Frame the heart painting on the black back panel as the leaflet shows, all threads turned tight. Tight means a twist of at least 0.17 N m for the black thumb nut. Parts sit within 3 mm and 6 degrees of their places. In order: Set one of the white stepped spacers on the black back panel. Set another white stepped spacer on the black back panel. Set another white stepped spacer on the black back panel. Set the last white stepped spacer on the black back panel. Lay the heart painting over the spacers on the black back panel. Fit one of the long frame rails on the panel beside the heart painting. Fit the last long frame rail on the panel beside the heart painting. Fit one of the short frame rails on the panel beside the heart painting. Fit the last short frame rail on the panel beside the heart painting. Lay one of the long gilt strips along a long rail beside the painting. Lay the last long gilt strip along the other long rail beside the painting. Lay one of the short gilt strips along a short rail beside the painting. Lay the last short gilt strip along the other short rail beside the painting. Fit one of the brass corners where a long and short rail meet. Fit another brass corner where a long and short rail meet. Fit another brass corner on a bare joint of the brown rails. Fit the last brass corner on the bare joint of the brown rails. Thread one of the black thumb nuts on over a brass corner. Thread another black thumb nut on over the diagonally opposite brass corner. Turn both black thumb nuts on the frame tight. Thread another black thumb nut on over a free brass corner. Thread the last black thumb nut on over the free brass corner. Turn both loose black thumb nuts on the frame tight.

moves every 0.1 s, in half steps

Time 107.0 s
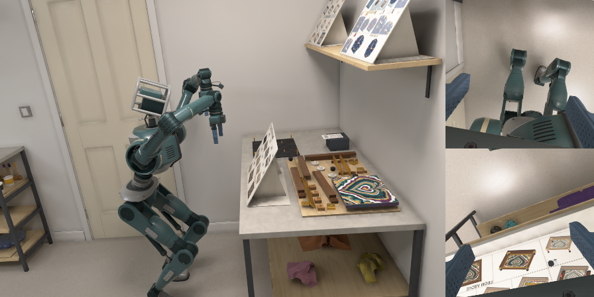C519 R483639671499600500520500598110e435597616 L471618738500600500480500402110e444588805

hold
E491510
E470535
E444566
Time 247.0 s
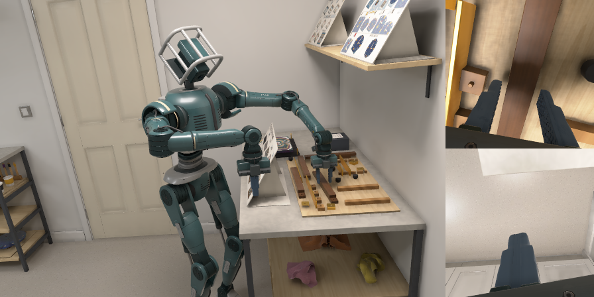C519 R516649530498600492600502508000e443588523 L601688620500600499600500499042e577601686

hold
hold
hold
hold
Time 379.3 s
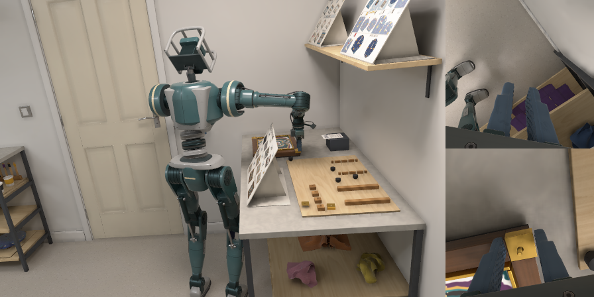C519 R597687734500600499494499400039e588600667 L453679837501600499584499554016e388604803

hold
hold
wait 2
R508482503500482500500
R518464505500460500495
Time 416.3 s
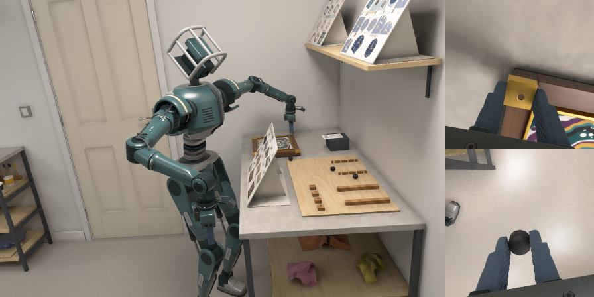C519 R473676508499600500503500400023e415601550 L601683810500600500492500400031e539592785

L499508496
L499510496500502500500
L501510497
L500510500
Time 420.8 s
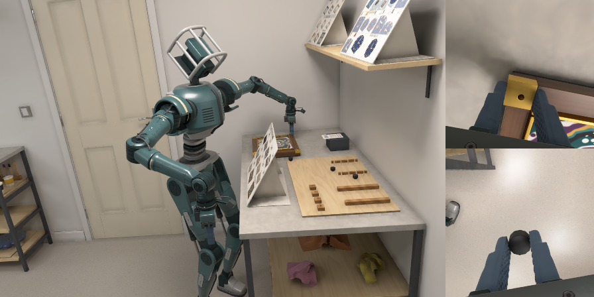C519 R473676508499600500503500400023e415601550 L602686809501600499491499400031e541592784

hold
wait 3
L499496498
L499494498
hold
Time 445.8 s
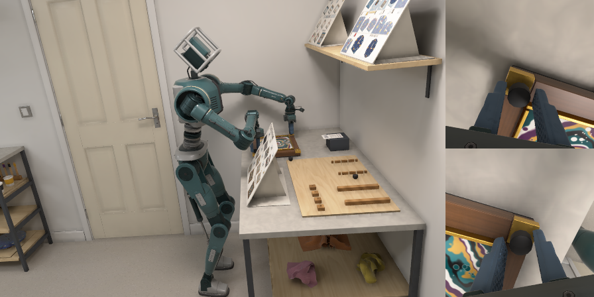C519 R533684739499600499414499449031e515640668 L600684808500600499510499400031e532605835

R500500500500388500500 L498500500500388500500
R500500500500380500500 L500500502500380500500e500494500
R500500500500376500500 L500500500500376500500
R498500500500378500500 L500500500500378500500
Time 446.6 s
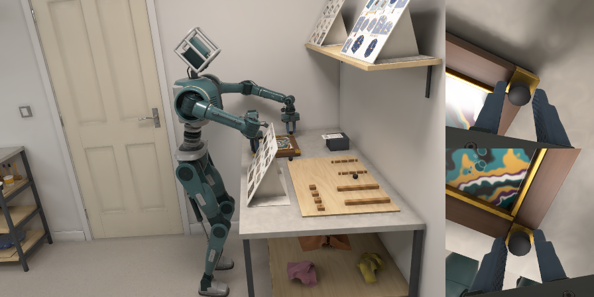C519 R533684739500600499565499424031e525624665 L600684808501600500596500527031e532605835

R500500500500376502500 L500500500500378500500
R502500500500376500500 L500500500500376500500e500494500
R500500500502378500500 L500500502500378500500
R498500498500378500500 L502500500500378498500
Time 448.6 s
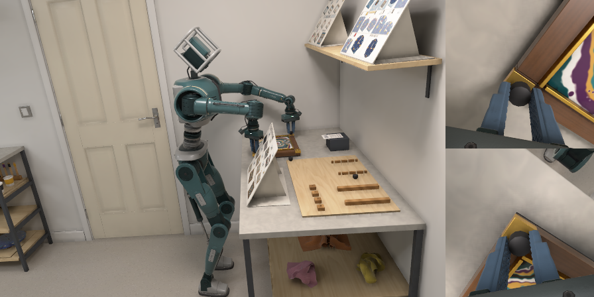C519 R532684739499600499441500580023e531605669 L599684808500600500402500480023e532605835

R502498500500622500500e495524491 L502500500500624500500
R502498500500622500500 L502500500500624500500
R502498500500624500500 L502500500500622500500
R500498500500624500500 L502500500500622500500
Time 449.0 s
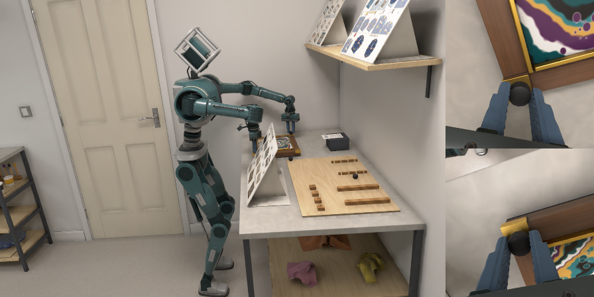C519 R533684739499600499526501597023e530610667 L599684808500600499423501564023e532606835

R500498500500624500500 L502500500500624500500e504494497
R500498500500622500500 L502500500500624500500
R500498500500622500500 L502500500502624500500
R500498500500622500500 L502500500502622500500
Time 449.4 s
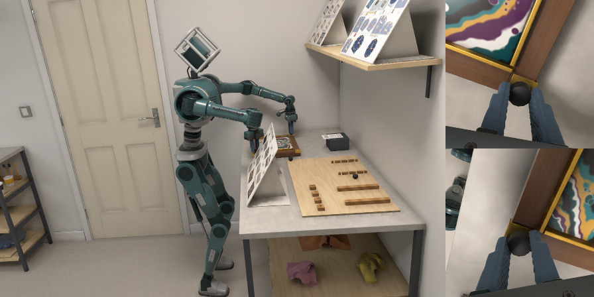C519 R533684739500600500592501540023e528615666 L599684808500600499503501600023e532605835

R500498500500624500500 L502500500500622500500
R500498500500624500500 L502500500502622500500
R500498500500624500500 L502500500502624500500
R500498500500622500500e484536498 L502500500500624500500
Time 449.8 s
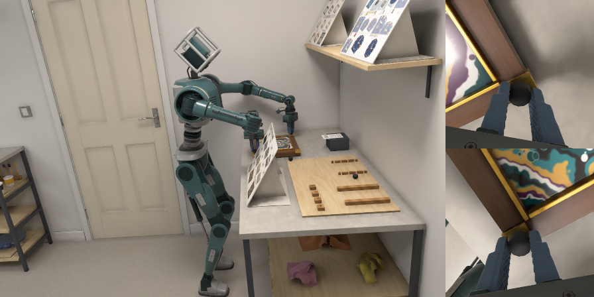C519 R533685739500600499588500453023e526621665 L599684808500600499579500561023e532605835

R500498500500622500500 L502500500500624500500
R500498500500624500500 L502500500500622500500
R498498500500624500500 L502500500500624500500
R498498502500622500500 L502500500500624500500
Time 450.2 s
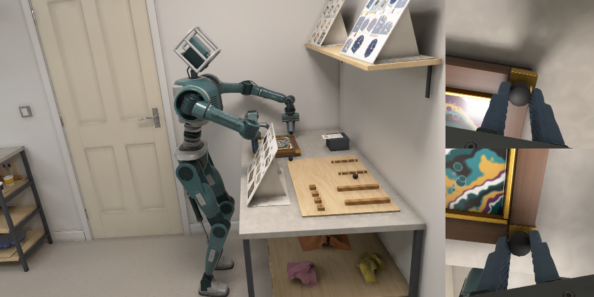C519 R533685739500600499518499402023e522628665 L599684808500600499597500476023e532605835

R500498502500622500500 L502500500500622500500
R500498502502624500500 L502500500500622500500e500494500
R500498502502622500500 L502500500500624500500
R500498502502622500500 L502500500500624500500
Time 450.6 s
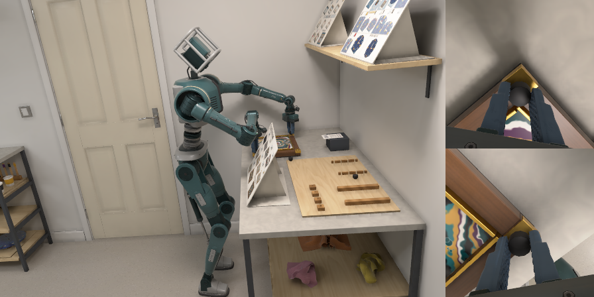C519 R533685739500600499435499424023e518636666 L599684808500600499542499409023e532605835

R500498502502614500500 L502500500500616500500
R500498502502574500500 L502500500500572500500
L502500500500528500500
hold
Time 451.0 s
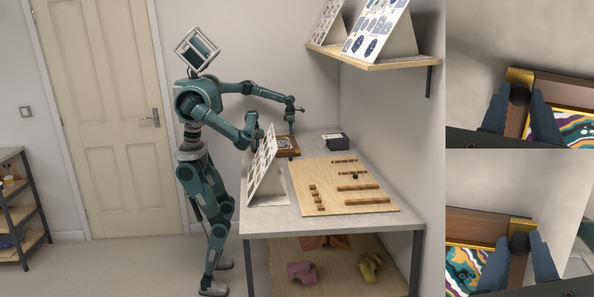C519 R532685739500600499405499469023e514641668 L599684808500600499488499401023e532605835

hold
L500500500500500500500
hold
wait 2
R500498502500470500510 L500500500500468500510
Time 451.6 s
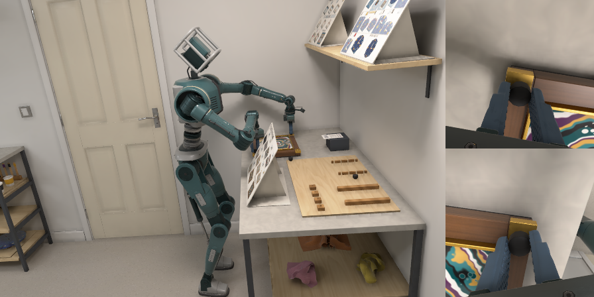C519 R532685739499600499405499467023e514641668 L599684808500600499489499401023e532605835

R500498502500436500508 L502500500500434500508
R498500500500406500500 L500502500500406500500
R498502498500388500500 L500502500500388500500
R500500498500380500500 L500500500500380500500
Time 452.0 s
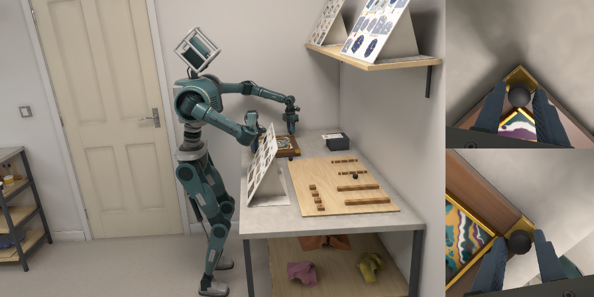C519 R532685739500600499450499414031e518635666 L600684808500600499557499418031e532605835

R500500500500378500500 L500498500500378500500
R500500500500378500500 L500500500500378500500
R500500500500376502500 L500500500502378498500
R500500498500378502500 L500500500502378498500
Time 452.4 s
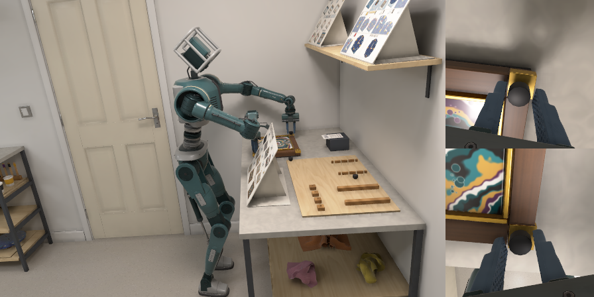C519 R532685739499600499536499407031e523627665 L600684808500600500600500493031e532606835

R500500500500378500500 L500500500500376500500e500492500
R500500500500376500500 L500500500498376500500
R500500500500376500500 L502498500500378498500
R500500500500378500500 L500500500500378500500
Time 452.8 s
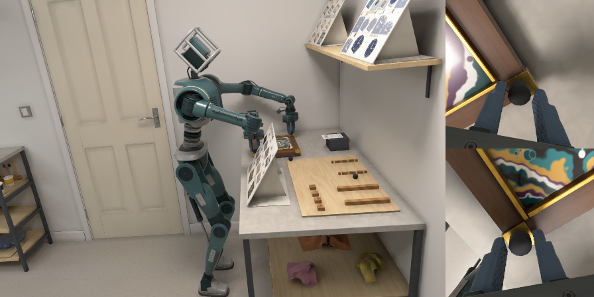C519 R532685739500600499596500470031e526620666 L600684808500600500568500574031e532605835

R500500500500378502500 L500500500500376500500
R500500500500378502500 L500500500500378500500
R502500498500376500500 L500500500500376498500
R500500500500376500500 L500500502500376498500
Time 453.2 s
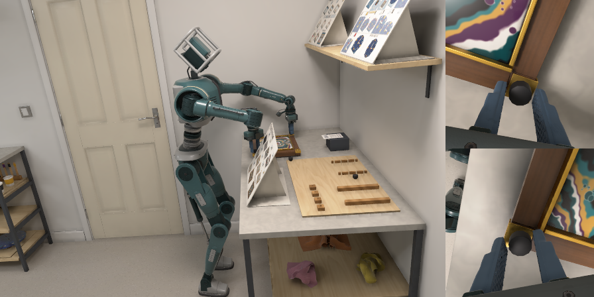C519 R533685739500600499583501556031e529614666 L600684808501600500484500599031e532606835

R500498500500378500500 L500500500500376500500
R500498500500378500500 L500500500500378500500
R500500500500376502500 L500500500500378500500
R500500500500376502500 L498500500500376500500e502494500
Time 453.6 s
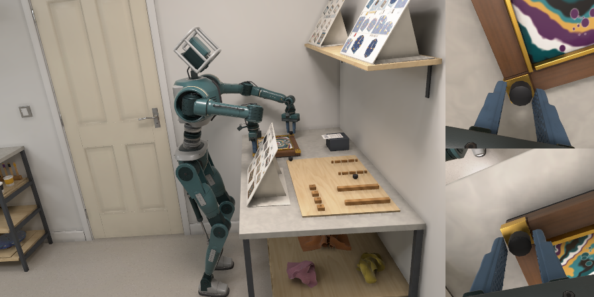C519 R533685739500600499508501600031e530609667 L600684808500600500413500550031e532607835

R500500500500376500500 L500500500500376500500
R500500500500378500500 L500500498500378498500
R500500500500378500500 L500500500500378500500
R500500500500378500500 L500500502500376500500
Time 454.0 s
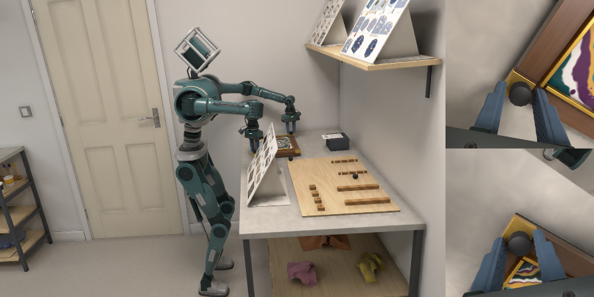C519 R533684739500600500427500569031e531604669 L600684808500600500407500463031e532606835

R500500500500390500482 L500500500500390500482
R500500500500456500500 L500500498500456500500
R500500500500532500500 L500500500500532500500
R500500500500586500500 L500500502500588500500
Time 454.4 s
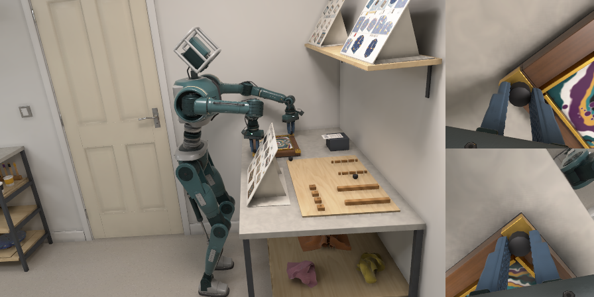C519 R533685739500600499418500557023e531603669 L599684808500600500413500450023e532607835

R500500500500612500500 L500500502500614500500
R500500500500622500500 L500500502500622500500
R500500500500624500500 L502500502500622500500
R500500500500624500500 L502500502500622500500
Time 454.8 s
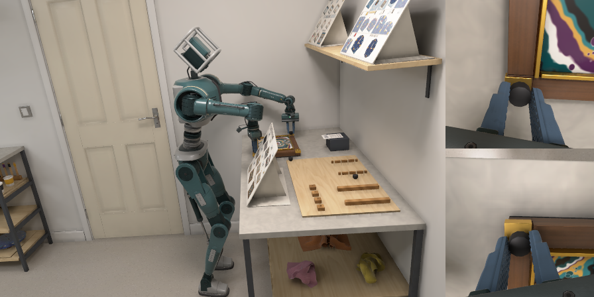C519 R532685739500600499492501600023e531607668 L599684808500600500406501535023e532607835

R500500500500622500500 L502500502500622500500e506494497
R500500500500622500500e493528493 L502500502500622500500
R500500500500622500500 L502500502500622500500
R500500500500624500500 L502500502502624500500
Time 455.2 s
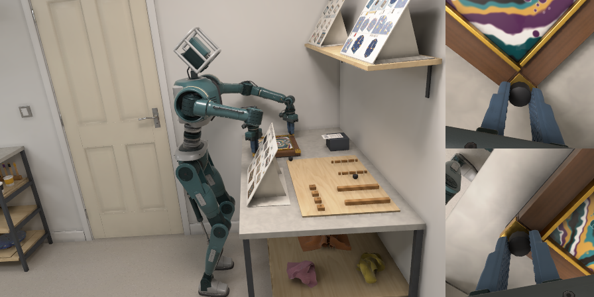C519 R533685739500600499573501568023e529612667 L599684808500600499469501595023e532606835

R500500500500624500500 L502500502502624500500
R500500500500622500500 L502500500502622500500
R498500498500622500500 L502500500502622500500
R498500498500624500500 L502500500502624500500
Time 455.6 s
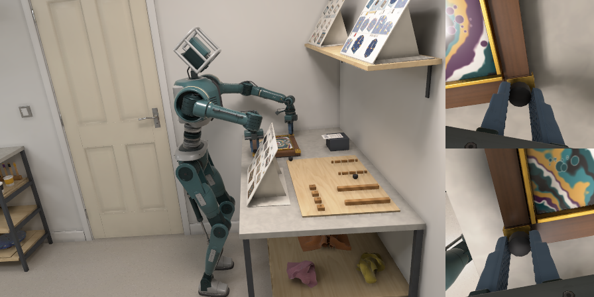C519 R533685739500600499599500485023e527617666 L599684808500600499555501583023e532606835

R498500500500624500500 L502500500502624500500
R498498500500622500500 L502500500502622500500
R498498500500622500500 L502500500500622500500e502494498
R498498500500622500500 L502500500500622500500
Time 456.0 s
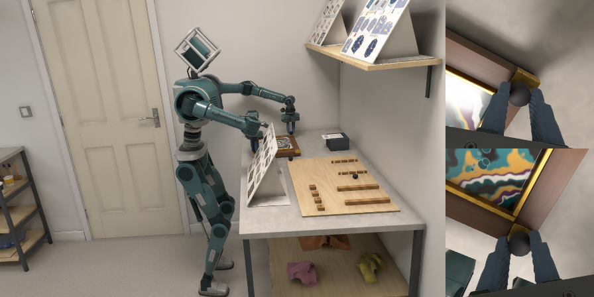C519 R533685739500600499550499413023e525624665 L599684808500600500600500509023e532606835

R498498500500622500500e480540501 L502500500500624500500
R498498500500622500500 L502500500500624500500
R498498500500622500500 L502500500500622500500
R498498502500622500500 L500500500500622500500
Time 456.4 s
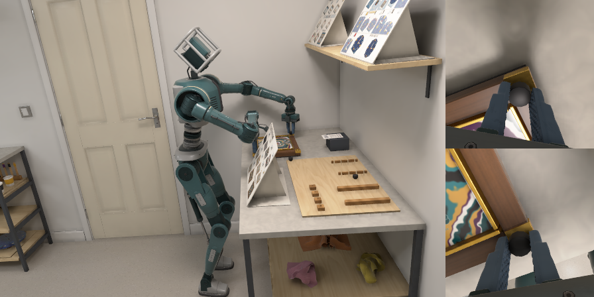C519 R533685739499600499463499407023e521632666 L600684808500600500569500428023e532606835

R498498502500622500500 L500500500500622500500
R498498502500622500500 L500500500500622500500
R498498502500610500510 L500500500500610500510
R498498502500542500508 L500500500500544500508
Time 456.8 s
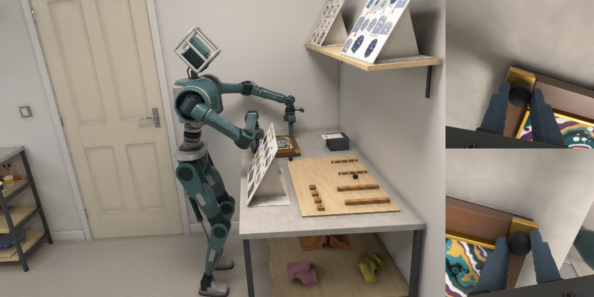C519 R532685739499600499408499461029e515639667 L600684808500600499496499400029e532606835

R500498502500466500500 L500500500500466500500
R502500500500414500500 L500502500500414500500e504494497
R500502500500388500500 L500500500500388500500
R498500500500378500500 L500498500500378500500
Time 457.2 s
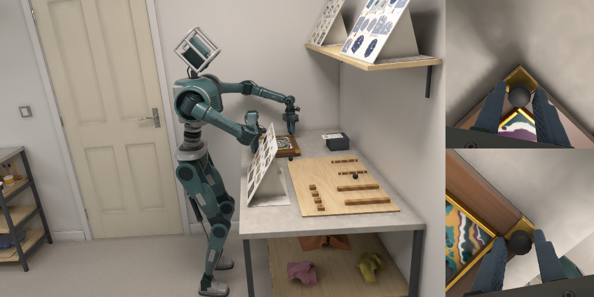C519 R532685739500600499449499414031e519635666 L600684808500600500557500418031e532605835

R498500500500376500500 L500500500500376500500
R500500498500376500500 L500502500500376500500
R500500498500378500500 L500500498500378498500
R500500500500378500500 L500500500500378498500
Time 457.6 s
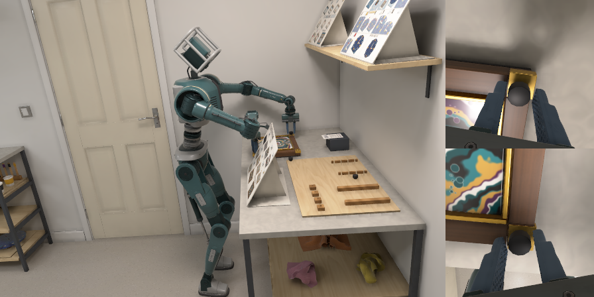C519 R532685739500600499536499407031e523627665 L600684808500600500600499493031e532606835

R500500500500378500500 L500500500500378500500
R500500500500376500500 L500500500500376500500
R500500500500376502500 L500500500500376498500e500494502
R500498500500378502500 L500500500500378498500
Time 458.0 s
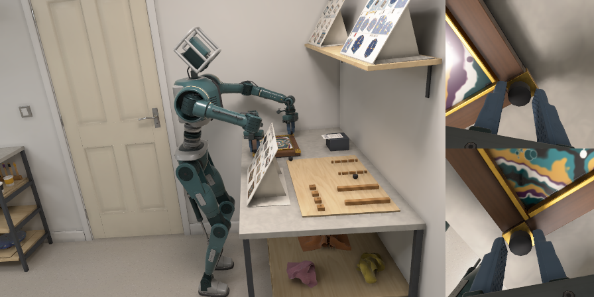C519 R532685739499600499595500470031e527619665 L600684808500600500567500574031e532606835

R500500500500378500500 L500498500500378500500
R500500500500376500500 L500500500500376500500
R500500500500378500500 L500500500500378498500
R502500500500378500500 L500500500500378498500
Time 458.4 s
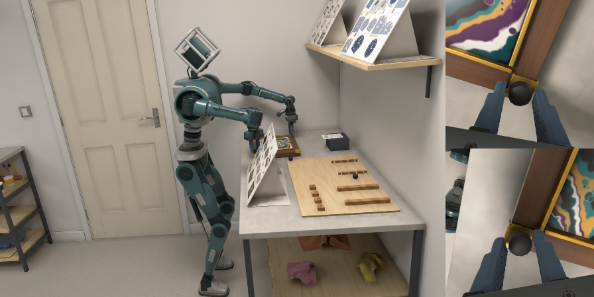C519 R532685739500600499583501556031e529613666 L600684808501600500485500599031e532606835

R500500500500378500500 L500500500500378500500
R500498500500378500500 L500500500500376500500
R498500500500378502500 L500500500500378500500
R500500500500376500500 L500500500500376498500e498496502
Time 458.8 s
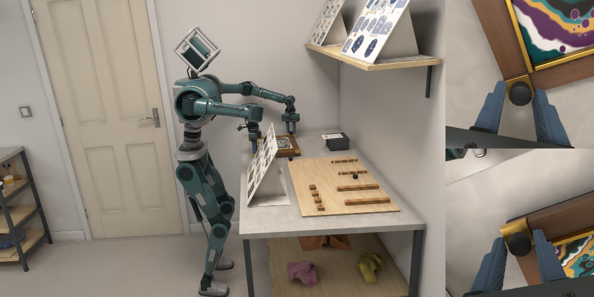C519 R532685739499600499508501600031e530608668 L600684808500600500413500549031e532607835

R502500500500378500500 L500500500500378498500
R500500500500378500500 L500500500498378500500
R500500500500378500500 L500500500498378500500
R500500500500376500500 L500500500500376500500
